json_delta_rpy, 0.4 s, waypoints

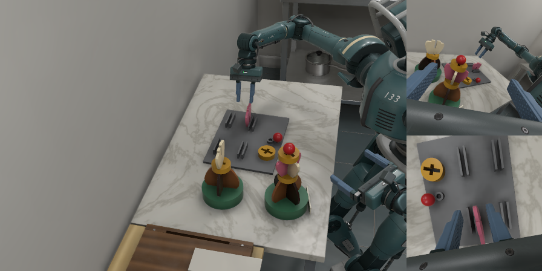R 437 -334 162, 17 28 -94, 85 -52 0, 37. L 360 256 318, 27 -96 -7, -94 -28 18, 110. Base. Camera 931 1029 1206, -18 -75 -64, -96 29 -7

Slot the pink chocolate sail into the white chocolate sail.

{"right": {"position": {"x": -36.1, "y": -55.2, "z": -36.6}, "rotation": {"roll": -0.5, "pitch": 0.4, "yaw": -0.5}}, "left": {"position": {"x": 0.1, "y": 0.0, "z": -0.1}}}
